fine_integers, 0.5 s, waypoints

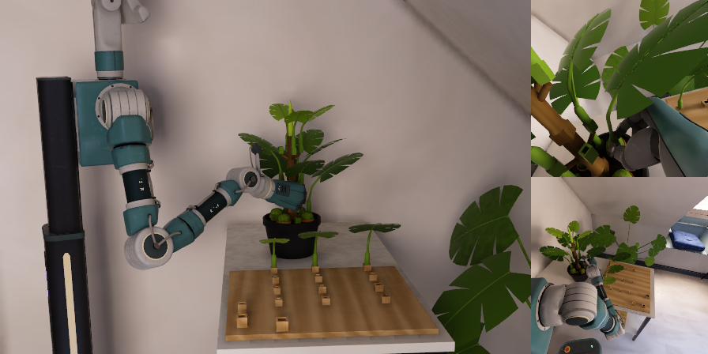R 540 -100 175, 50 68 -53, 81 -58 2, 0, tips 16 37 124, 17 57 125, 7 45 63, -10 43 56, -22 42 51. Base. Camera -196 -1810 594, 35 92 -19, 93 -36 -2
54018,-9991,17479,-21498,-11224,-12097,0,1636,3671,12384,1668,5701,12547,664,4541,6257,-1005,4322,5578,-2186,4155,5059,0,0,0

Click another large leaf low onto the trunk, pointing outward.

53859,-10063,16286,-22196,-10929,-12235,46,1820,5202,11811,1901,4040,11885,662,4547,6255,-1018,4348,5564,-2147,4156,5054,3,2,0
